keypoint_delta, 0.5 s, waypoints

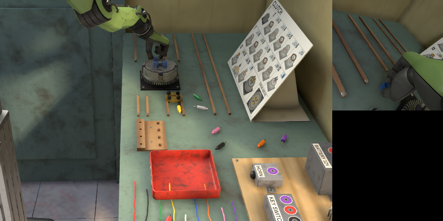R -14 791 1639, -1 100 -1, 84 1 54, 4, tips 16 33 124, 16 60 125, 6 45 62, -11 43 56. Base. Camera 814, 2 53 85, 100 -3 0

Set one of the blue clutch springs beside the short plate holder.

R500500500496500497504500502t500496500i500503500m500500500r500500500 B500500500
